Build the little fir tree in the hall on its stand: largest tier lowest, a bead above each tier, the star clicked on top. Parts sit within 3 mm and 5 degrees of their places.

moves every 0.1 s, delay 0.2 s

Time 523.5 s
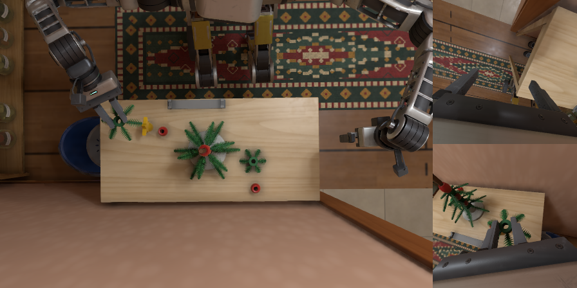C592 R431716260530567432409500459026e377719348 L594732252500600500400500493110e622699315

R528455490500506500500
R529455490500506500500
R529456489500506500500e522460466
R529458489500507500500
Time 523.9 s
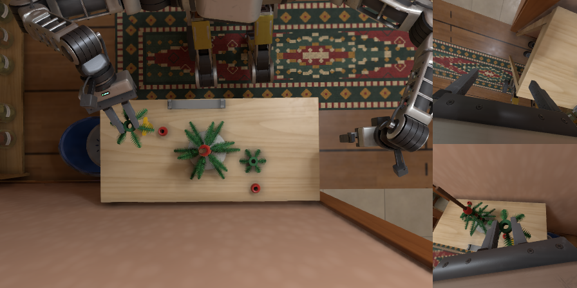C592 R444696256523567430405500468026e381704328 L594732252500600500400500493110e622699315

R532460489499507500500
R539469486499508500500
R544480484499509500500
R547491483500510500500
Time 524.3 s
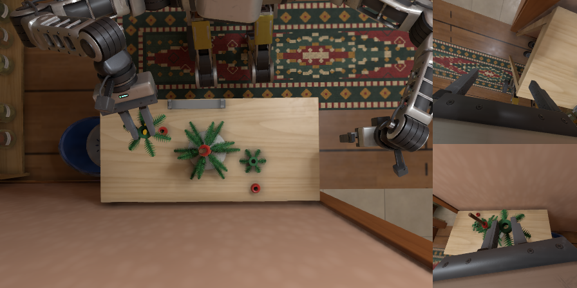C592 R460677250514567427402500480026e398682311 L594732252500600500400500493110e622699315

R547499483500510500500e543474480
R543510485499509500500e537483484
R534519488499507500500e528493486
R519521493
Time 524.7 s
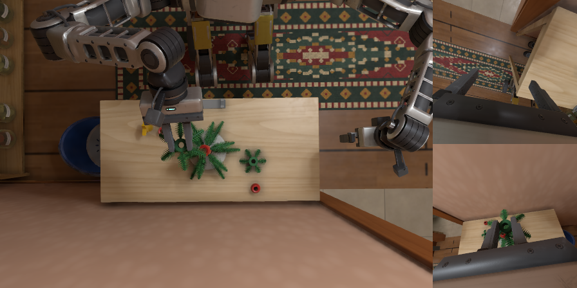C592 R481676243503567426400500496026e416670301 L594732252500600500400500493110e622699315

R506517498500501499500
R500510500
hold
hold
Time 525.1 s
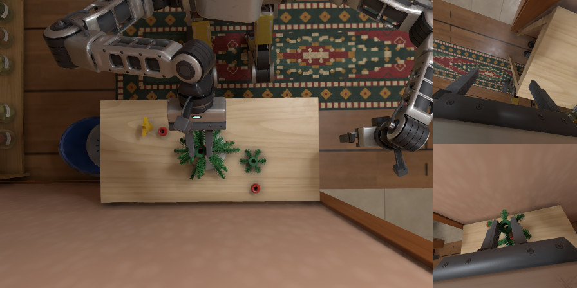C592 R485683241501567426400500499026e419671299 L594732252500600500400500493110e622699315

hold
R499501500
R499502500
R499504500
R500507500
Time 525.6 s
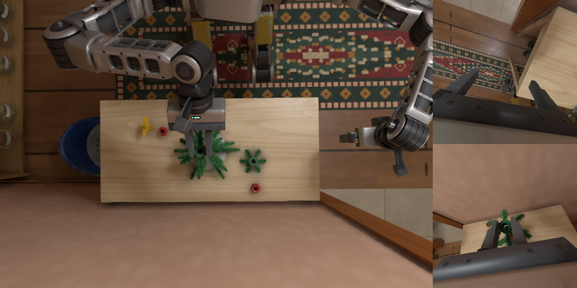C592 R485684241501567426400500499026e419672298 L594732252500600500400500493110e622699315

R500513500
R500520500
R500531500
R500540500
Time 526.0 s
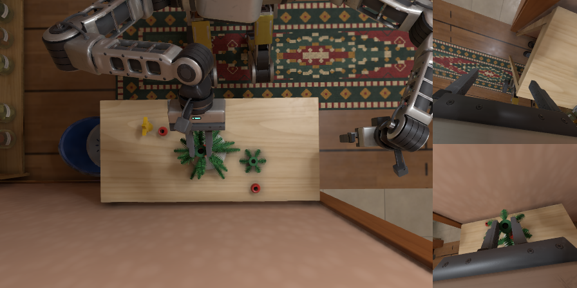C592 R485688241501567426400500499026e418673298 L594732252500600500400500493110e622699315

R499541500
R500537500
R500527501e497507497
R500516501
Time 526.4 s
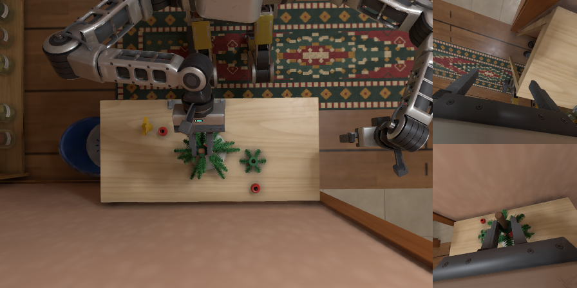C592 R485705241501567426400500499026e415679295 L594732252500600500400500493110e622699315

R500507501
hold
hold
R500501499501500500514
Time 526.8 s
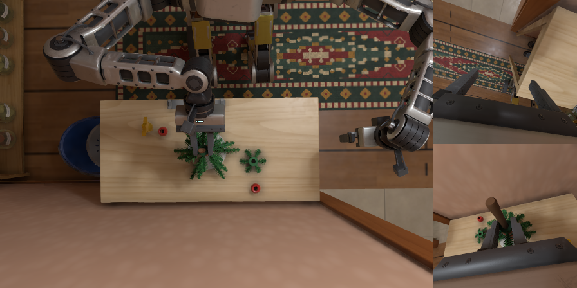C592 R485711242501566425400500499026e414681294 L594732252500600500400500493110e622699315

hold
hold
hold
R500498504
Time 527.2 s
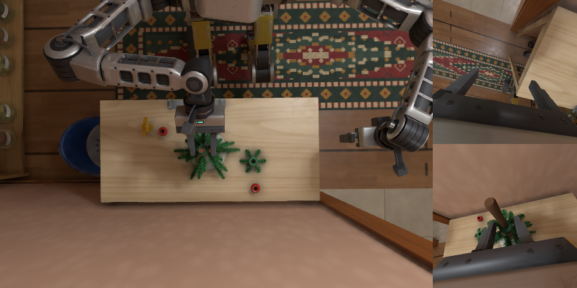C592 R485711241501567426400500499040e414681294 L594732252500600500400500493110e622699315

R500495511500502500500
R505491520500505500497
R516490530500507501500
R528494532500508501500
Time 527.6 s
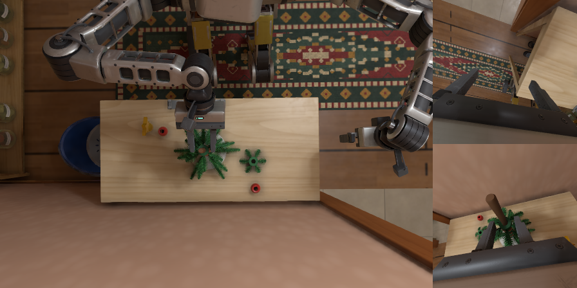C592 R485709245499567426400501501039e414681295 L594732252500600500400500493110e622699315

R540502527500507500500e549479492
R545512511500507500500e556486490
R543520493500508500500
R536526477500509500500
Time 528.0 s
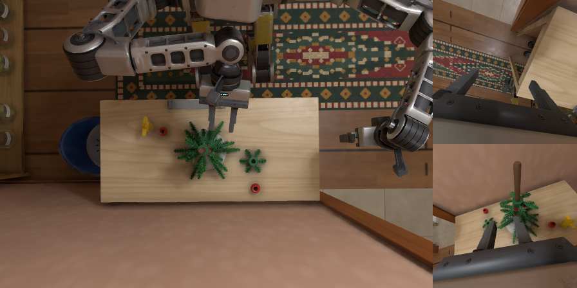C592 R499708257491567426401500512037e429672293 L594732252500600500400500493110e622699315

R526528465500509500500
R518530458500508500500
R514532456500507499500
R513534457500506499500
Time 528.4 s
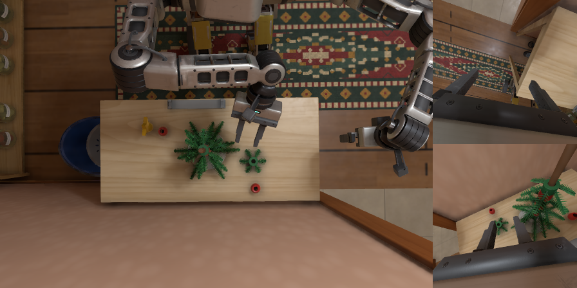C592 R515722244479567429404499527037e454677285 L594732252500600500400500493110e622699315

R511535457499506500500
R509535458499505500500
R508534460500505500500
R507529467500504500500
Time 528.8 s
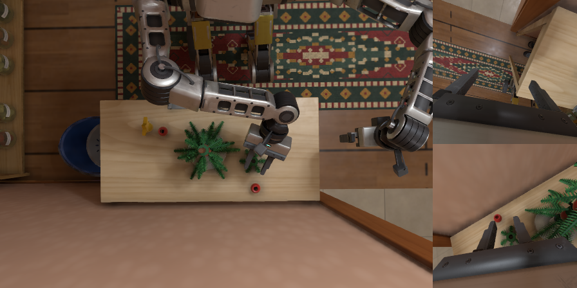C592 R520737225472567431407500537037e466689281 L594732252500600500400500493110e622699315

R504520477
R501511487499501500500
R500504494
hold
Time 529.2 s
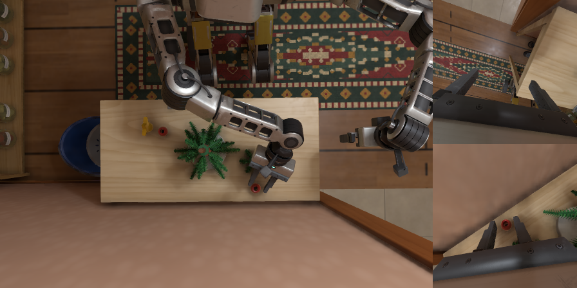C592 R522746215469567432409500541037e474697280 L594732252500600500400500493110e622699315

hold
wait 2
R499504499
R499509498
R498516497
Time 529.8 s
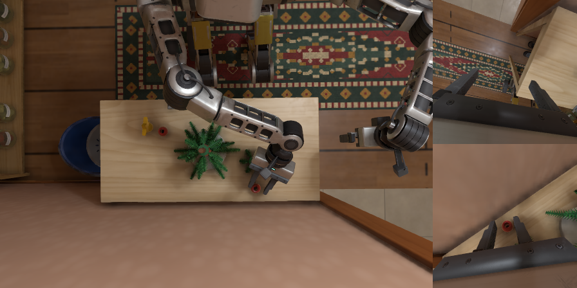C592 R522746215469566432409500541037e474698280 L594732252500600500400500493110e622699315

R498520496
R498519495
R498515496
R499510498
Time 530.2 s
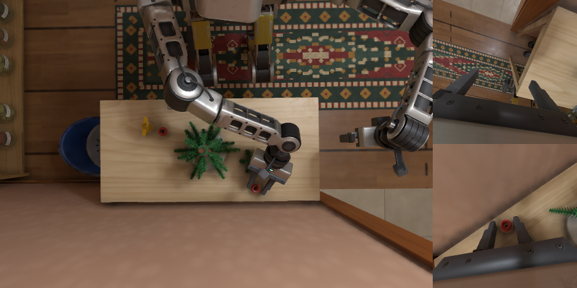C592 R522752213469567432409500541037e474701279 L594732252500600500400500493110e622699315

R500504499
R500501500
hold
R500500500501500500463
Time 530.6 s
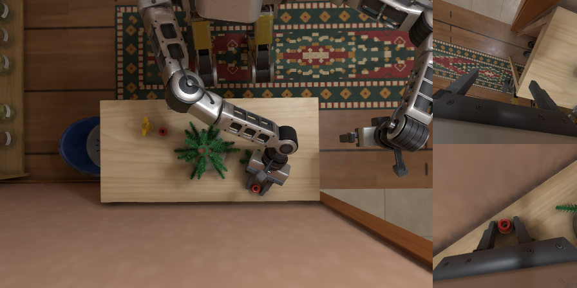C592 R521757212469566432409500541037e474704279 L594732252500600500400500493110e622699315

R500500500
hold
hold
R500496500
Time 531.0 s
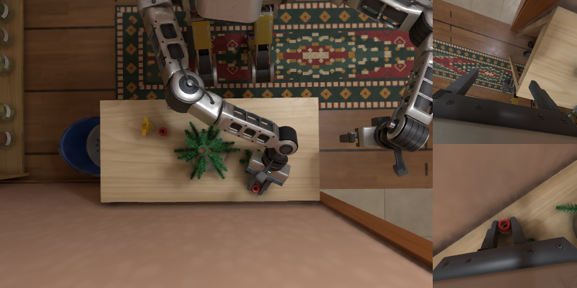C592 R521757212469567433409500541026e474704279 L594732252500600500400500493110e622699315

R500489501
R497476503500499500500
R492463506500498500500
R487455510500498500500
R483452513500497500500e474466505
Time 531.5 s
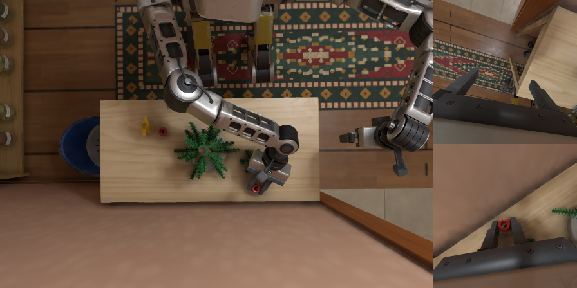C592 R521752213470567432409499541026e473701279 L594732252500600500400500493110e622699315

R482451514500497500500
R482450515500497500500
R482451515500498500500
R482451515500498500500
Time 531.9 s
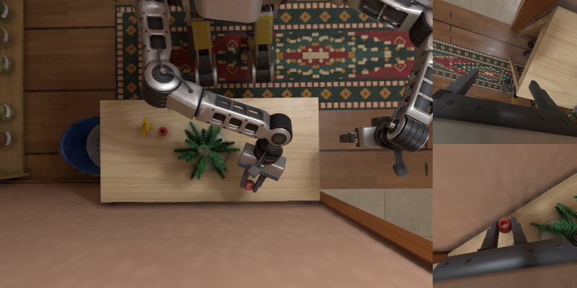C592 R514731218473567431407500536026e462687281 L594732252500600500400500493110e622699315

R482451514500497500500
R482451514500497500500
R482451515500497500500
R482451515500497500500
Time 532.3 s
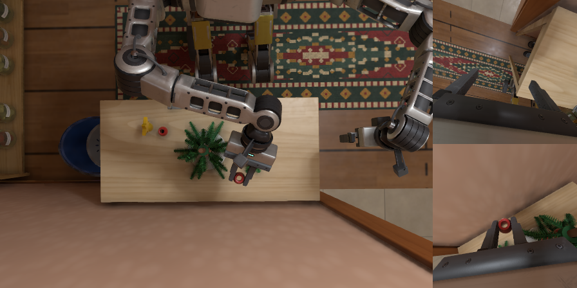C592 R506709225476567429405500532026e451676286 L594732252500600500400500493110e622699315

R480452516500497500500
R477455518500497500500
R473470521
R469493524500499501500e466496515
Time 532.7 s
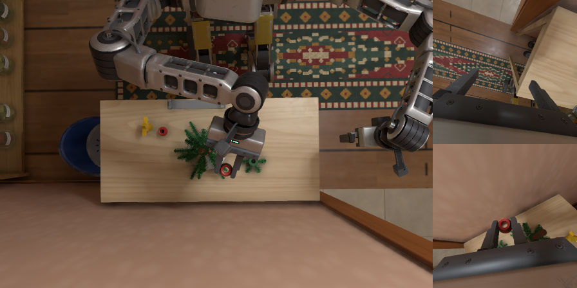C592 R496684233480567428404501527026e440666295 L594732252500600500400500493110e622699315

R474509520501499501500e469501511
R487515510
R497514502
R500508500500500500500
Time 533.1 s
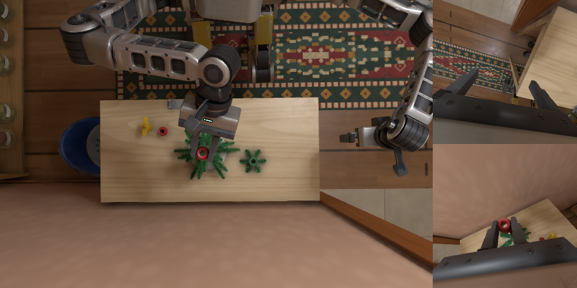C592 R485682242482567428403500525026e428666299 L594732252500600500400500493110e622699315

hold
hold
hold
R501500498
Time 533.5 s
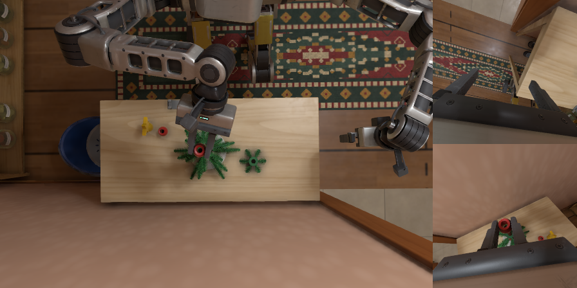C592 R484685242481567428403500525026e427667299 L594732252500600500400500493110e622699315

hold
R501501499
R501503500
R500505500
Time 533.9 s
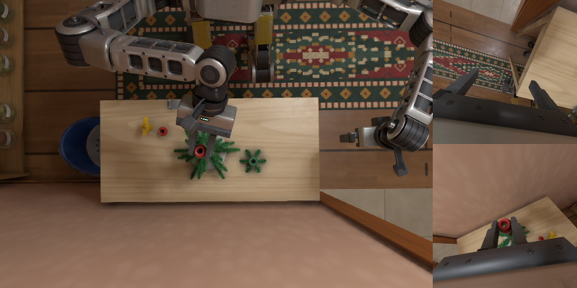C592 R485685241482567428403500525026e427667299 L594732252500600500400500493110e622699315

R500507499
R500512499
R500517500
R500526500
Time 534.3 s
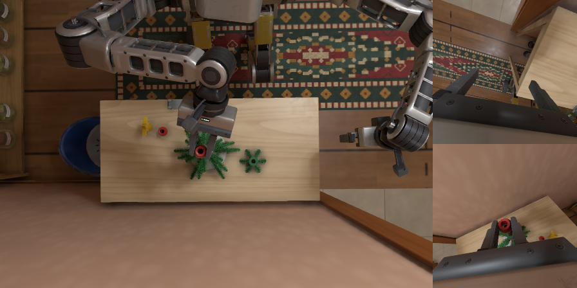C592 R485688241482567428403500525026e427667298 L594732252500600500400500493110e622699315

R500533500
R500534499
R500530500
R500521500
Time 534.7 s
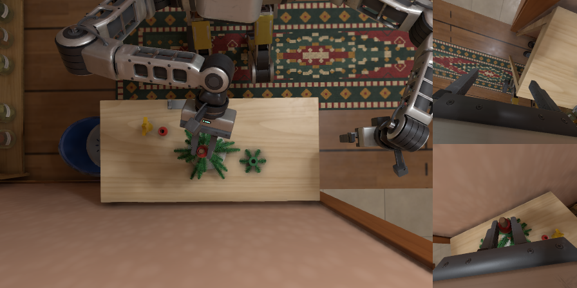C592 R485700241481567428403500525026e425671296 L594732252500600500400500493110e622699315

R500513500
R500506500
hold
hold
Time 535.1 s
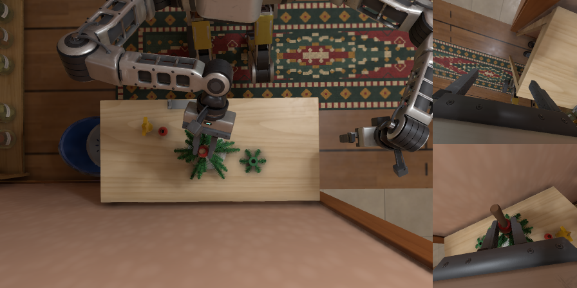C592 R485708241482567428403500525026e424675293 L594732252500600500400500493110e622699315

R500502500501500500512
hold
hold
hold
R501499501
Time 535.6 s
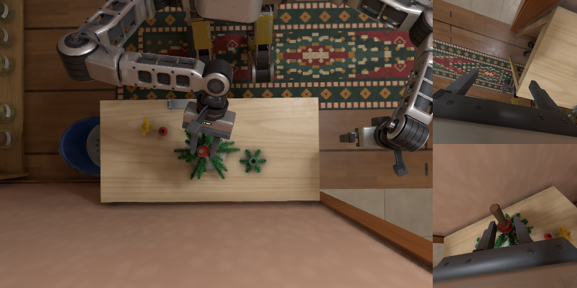C592 R485708241482567428403500525038e424675293 L594732252500600500400500493110e622699315

R502496506
R504491513
R511486522500501500503e510485507
R519486525500503500500
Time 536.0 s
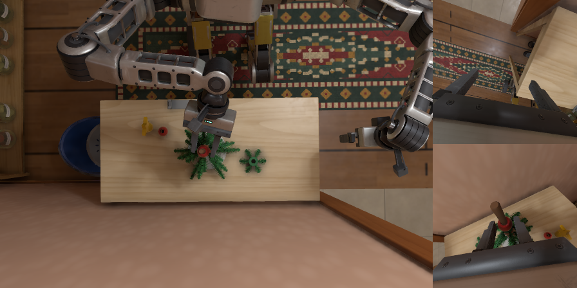C592 R486707244482567428403500525038e425674294 L594732252500600500400500493110e622699315

R530498509500506500500
R538513488500508500500
R541522477500509500500
R540524477500509500500
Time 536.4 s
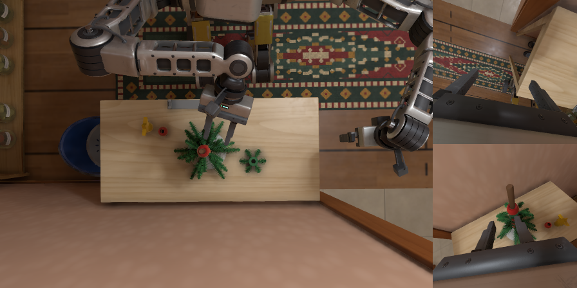C592 R496705249477567429405500531041e434669294 L594732252500600500400500493110e622699315

R537529479500509500500
R533535481499508500500
R526542484499506500500
R519547488500504500500
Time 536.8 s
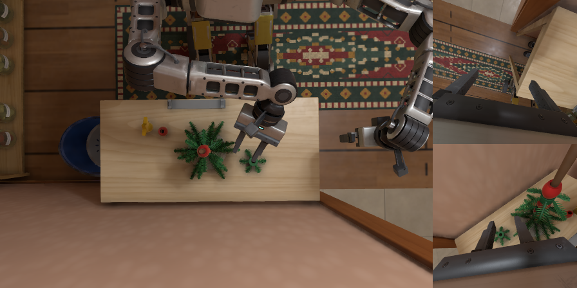C592 R515719238466567434411500545041e462676287 L594732252500600500400500493110e622699315

R511548493500502500500
R505545497
R501534499
R500521500500500499500
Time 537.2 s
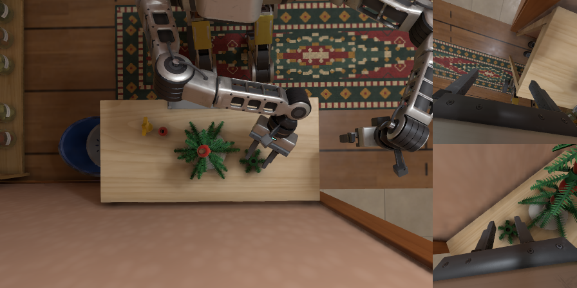C592 R520739235463567435413500549041e471687283 L594732252500600500400500493110e622699315

R500510500
R500503500500500500500
hold
hold
